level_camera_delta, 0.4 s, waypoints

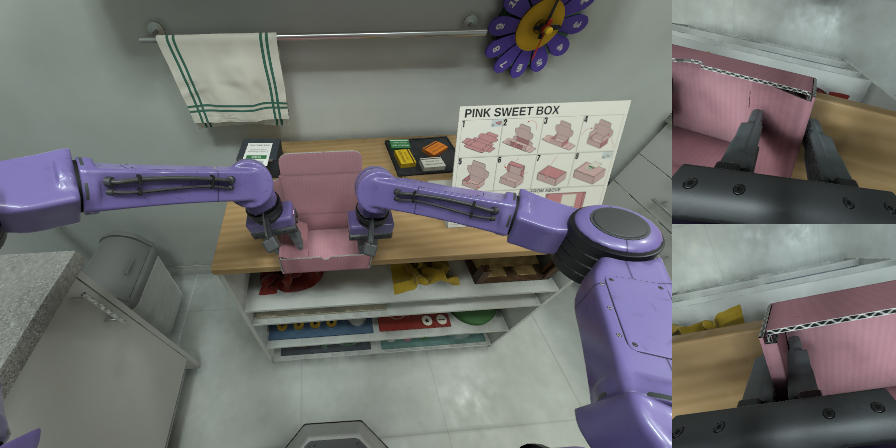R 74 575 414, -1 100 5, -100 -1 -7, 13. L -112 537 397, 19 98 7, -98 20 -7, 44. Base. Camera 1440, 0 76 65, 100 0 0

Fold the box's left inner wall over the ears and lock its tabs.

R500512501500500500496 L497532504497499523496 B500500500
